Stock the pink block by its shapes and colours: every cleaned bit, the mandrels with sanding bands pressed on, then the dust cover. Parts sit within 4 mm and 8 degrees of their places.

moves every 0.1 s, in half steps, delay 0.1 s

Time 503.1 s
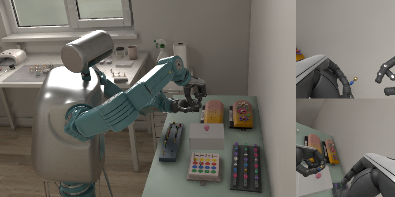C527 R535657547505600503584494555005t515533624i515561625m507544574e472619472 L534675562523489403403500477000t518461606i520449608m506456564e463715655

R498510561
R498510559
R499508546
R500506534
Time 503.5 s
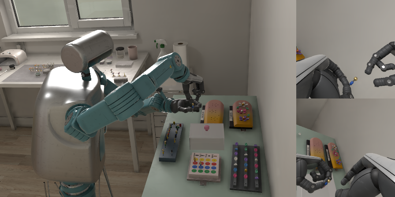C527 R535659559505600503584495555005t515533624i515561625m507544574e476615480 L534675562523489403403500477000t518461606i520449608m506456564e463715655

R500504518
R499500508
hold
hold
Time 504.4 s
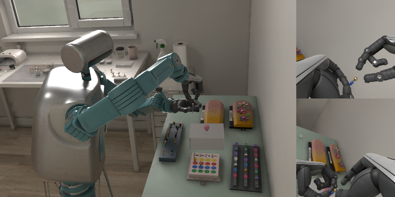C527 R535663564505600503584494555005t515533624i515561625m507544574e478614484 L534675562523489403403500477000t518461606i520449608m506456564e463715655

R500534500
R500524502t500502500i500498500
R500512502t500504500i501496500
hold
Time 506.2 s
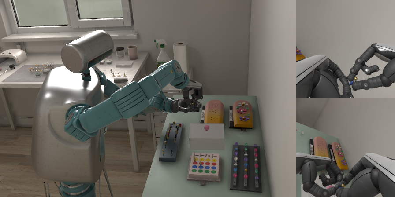C527 R535669564505600503584494555000t515536624i516553625m507544569e480617483 L534675562523489403403500477000t518461606i520449608m506456564e463715655

hold
Lt500502500i500498500
Lt500504500i499494500m500500502
Lt500509500i499489500m500501505
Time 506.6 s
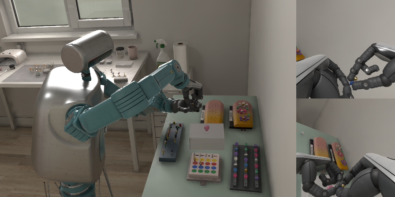C527 R535668564505600503584494555000t515536624i516553625m507544569e480617483 L534675562523489403403500477000t518462607i520448608m506456564e463715655

Lt500507500i499491500m500501507
Lt500504500i499494500m500500506
Lm500500505
hold
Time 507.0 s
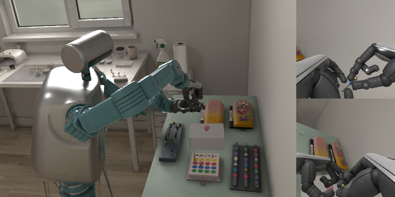C527 R535668564505600503584494555000t515536624i516553625m507544569e480617483 L534675562523489403403500477008t518469606i518437608m506456571e463715655

hold
Lm500500501
L498502504
L497504510
L496506521
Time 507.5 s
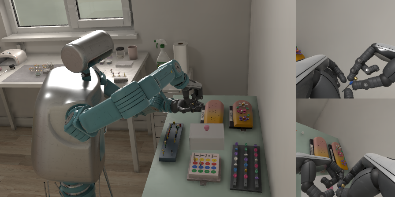C527 R535668564505600503584494555000t515536624i516553625m507544569e480617483 L534675562523489403403500477008t518469606i518437608m506457574e463715655

L495508529
L491512543
L486516556
R500500500 L488510541
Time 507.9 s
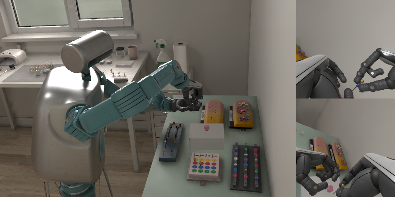C527 R535668564505600503584494555000t515536624i516553625m507544569e480617483 L533677569523489403403500477008t518469606i518437608m506457574e460715661

L496504517
hold
L500500500
hold
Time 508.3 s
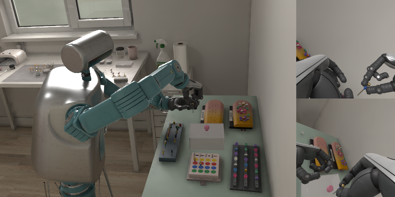C527 R535669564505600503584494555000t515536624i516553625m507544569e480617483 L532678574523489403403500477008t518469606i518437608m506457574e457715666

L499500508
L498500516
L497500526e493488529
L497500530
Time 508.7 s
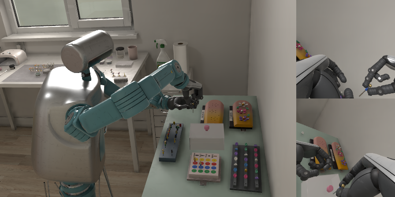C527 R535668564505600503584494555000t515536624i516553625m507544569e480617483 L531678577523489403403500477008t518469606i518437608m506457574e456714670

Rt501504499m500500499 L498498534502500500500
L496496535504500500500
L495490533514500502500
L495486533527502505500
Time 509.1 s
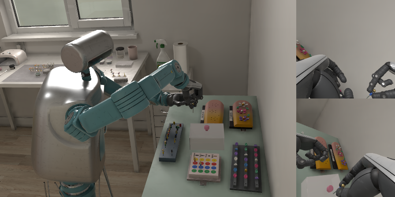C527 R535669564505600503584494555000t515536624i516553625m507544568e480617483 L530677584523491403403500477008t518469606i518437608m506457574e455712675

L495482531535502506500
L495480531535502506500
L493476527535502506500e524402552
L493472525537504506500e523402544
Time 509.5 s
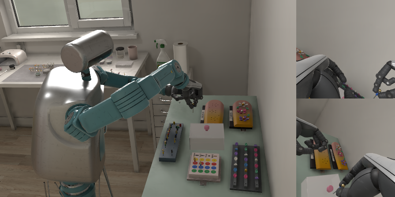C527 R535668564505600503584494555000t515536624i516553625m507544568e480616483 L529674591521519404402501478008t518469606i518437608m506457574e461691691

L494470523537504506500e521410530
L494470519535502506500e518418518
L492466517535502506500
L492464515535502506500
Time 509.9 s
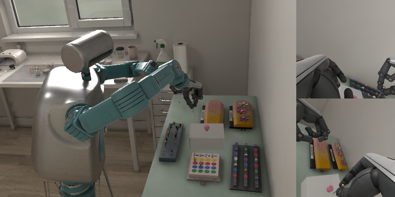C527 R535668564505600503584494555000t515536624i516553625m507544568e480616483 L527668596518544412402502481008t518469606i518437608m506457574e465672695

L493466513535502506500
L493466509537502506500
L493464509537502506500
L493464509535504506500
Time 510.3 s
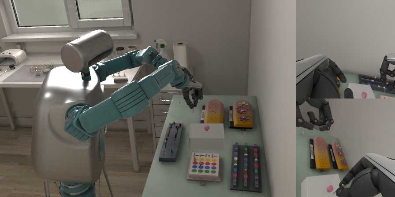C527 R535669564505600503584494555000t515536624i516553625m507544568e480616483 L526662598515564425402503482008t518469606i518437608m506457574e468662694

L493466511535504506500
L493466511535502506500
L493466509535502504500
L493466509535502504500e513440470
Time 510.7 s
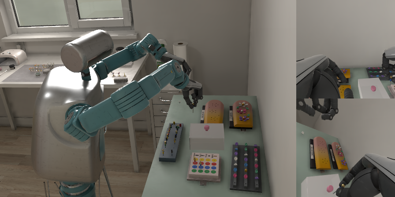C527 R535669564505600503584494555000t515536624i516553625m507544568e480616483 L524656601511582443401502485008t518469606i518437608m506457574e472649689

L493466509535502506500e509436469
L493466509535502506500
L493468507535502506500
L495468509535502506500
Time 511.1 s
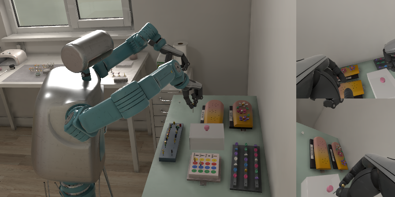C527 R535668564505600503584494555000t515536624i516553625m507544568e480617483 L522649604506594466401502487008t518469606i518437608m506457574e475637682

L495468509535502506500
L493468509535502504500
L491468509531502505500e492448465
L493470509525500503500e482448478
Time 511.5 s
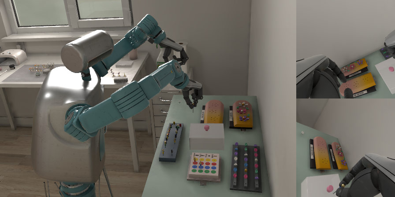C527 R535668564505600503584494555000t515536624i516553625m507544568e480617483 L521642607501600494401500489008t518469606i518437608m506457574e475623672

L493470511514500502500e477454488
L493470513e474464501
L495476513e481478506
L497486508
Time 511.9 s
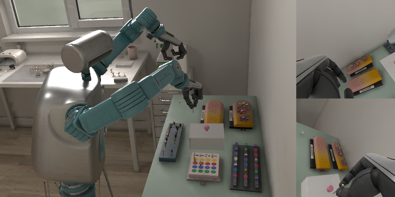C527 R535669564505600503584494555000t515536624i516553625m507544568e480617483 L519636610500600500401500489008t518469606i518437608m506457574e471616671

L498494502
hold
hold
R500502496
R501506488
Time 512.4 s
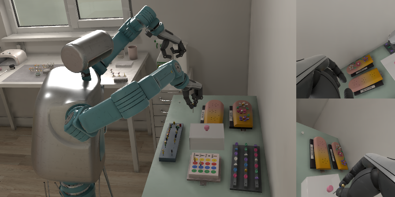C527 R535669564505600503584494555000t515536624i516553625m507544568e480617483 L519635611500600500401500489008t518469606i518437608m506457574e470615671

R505514469
R507522451
R509530431
R511536418
